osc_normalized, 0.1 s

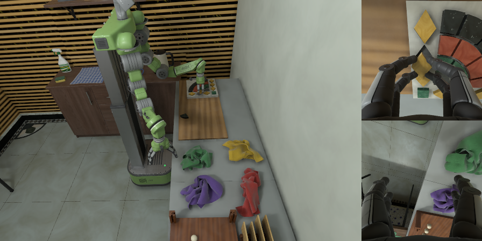R 243 -606 179, 0 0 -100, 96 28 0, 126, tips 18 -74 147, 18 74 147, -18 74 147, -18 -74 147. L 507 177 69, 1 -1 -100, 1 100 -1, 16, tips 19 16 146, 18 -16 146, -18 -15 146, -18 14 146. Base. Camera 403 -1346 1129, -4 74 -68, 100 0 -6

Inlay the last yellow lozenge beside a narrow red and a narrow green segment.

[0.000, 0.000, 0.000, 0.000, 0.000, 0.000, -1.00, 0.000, 0.000, 0.000, 0.000, 0.000, 0.000, 0.000, 0.000, 0.000, 0.000, 0.000, 0.000, -0.012, 0.008, -0.009, 0.004, 0.000, 0.004, 0.98, 0.000, 0.000, 0.000, 0.000, 0.000, 0.000, 0.000, 0.000, 0.000, 0.000, 0.000, 0.000, 0.000, 0.000, 0.000]
